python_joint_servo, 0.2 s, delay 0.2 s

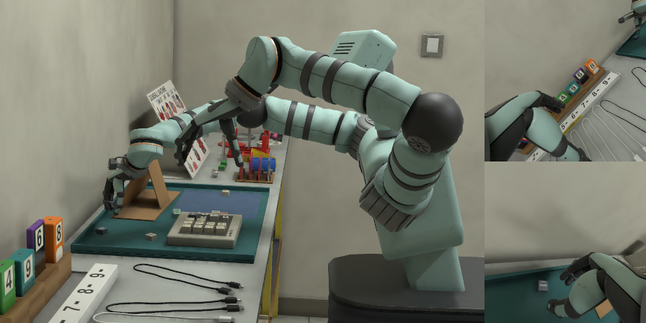R joints 115 36 -104 60 -129 86 -96, 735 -153 75, 14 10 -99, 60 -80 1, 34, tips 13 16 104, 17 62 105, 3 63 105. L joints 52 130 -9 115 140 -81 54, 439 350 316, 0 0 -100, -100 0 0, 81, tips 13 10 103, 18 -89 104, 3 -90 105. Torso joints 136. Base. Camera 279 1694 616, 8 -97 -22, -100 -9 3
right.servo_j([2.011, 0.634, -1.816, 1.042, -2.256, 1.505, -1.668])
right.gripper.move(0.034)
right.move_thumb(0.013, 0.016, 0.104)
right.move_index(0.017, 0.062, 0.105)
right.move_middle(0.003, 0.063, 0.105)
left.servo_j([0.916, 2.263, -0.150, 2.002, 2.451, -1.414, 0.946])
left.gripper.move(0.081)
left.move_thumb(0.013, 0.010, 0.103)
left.move_index(0.018, -0.089, 0.104)
left.move_middle(0.003, -0.090, 0.105)
torso.move(0.136)
base.move(0.000, 0.000, 0.000)

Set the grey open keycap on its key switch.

right.servo_j([1.916, 0.574, -1.773, 0.876, -2.240, 1.348, -1.721])
left.servo_j([0.918, 2.264, -0.152, 2.003, 2.452, -1.415, 0.946])
